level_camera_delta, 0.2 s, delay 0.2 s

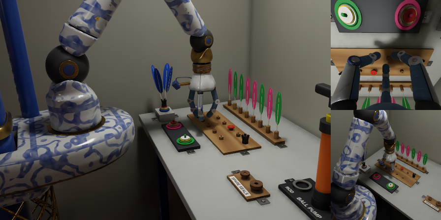R 102 413 1056, -1 100 0, 25 0 97, 29, tips 0 -22 147, 20 11 147, -20 11 147. Base. Camera 475, -2 35 94, 100 6 0

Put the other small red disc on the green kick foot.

R579501481500500499500t500500500i499500500m501499500 B500500500
